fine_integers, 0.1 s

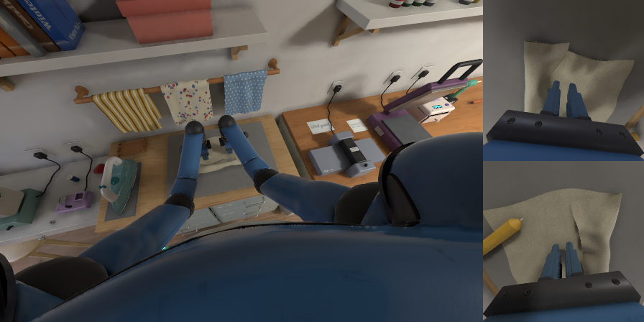R 584 -61 892, 1 1 -100, -100 -5 -1, 13. L 568 75 907, 1 0 -100, 100 9 1, 17. Base. Camera 94 -15 1663, 46 -11 -88, -23 -97 0
58437,-6057,89159,-22640,21597,42,1284,56845,7546,90691,21208,23107,79,1734,0,0,0

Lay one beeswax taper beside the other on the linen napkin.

59009,-6345,90499,-21539,22534,299,4184,56372,8478,91858,20439,23913,-2,3466,-16,-1,0
